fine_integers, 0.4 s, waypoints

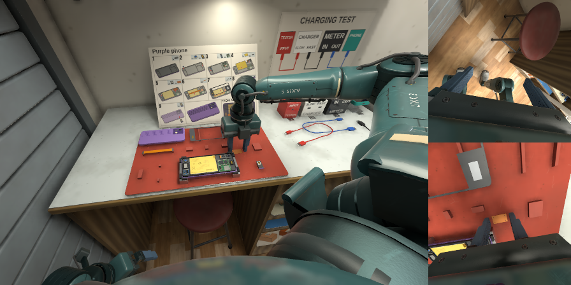R 391 -368 883, -1 1 -100, -44 -90 0, 41. L 325 54 689, 10 -38 -92, 4 -92 38, 110. Base. Head -37 42. Camera 97 -50 1290, 60 -45 -67, -60 -80 0
39083,-36792,88288,-30555,7111,104,4099,32495,5364,68864,27479,798,1296,11000,0,0,0,-6395,7278

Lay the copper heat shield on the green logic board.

39097,-36773,88013,-30555,7115,100,4099,32494,5366,68861,27479,798,1296,11000,-3,-9,-1,-6384,7279
